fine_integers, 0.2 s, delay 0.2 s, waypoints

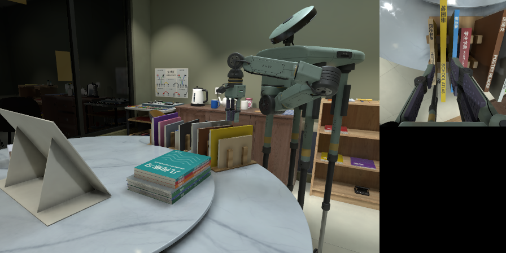R 550 88 195, 0 -1 -100, 4 -100 1, 30. Base. Camera 1203 955 379, -44 -88 -21, -90 45 1
54985,8798,19526,31354,556,51,2982,0,0,0

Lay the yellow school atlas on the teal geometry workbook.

55104,8624,17616,31326,562,59,2983,-18,86,3
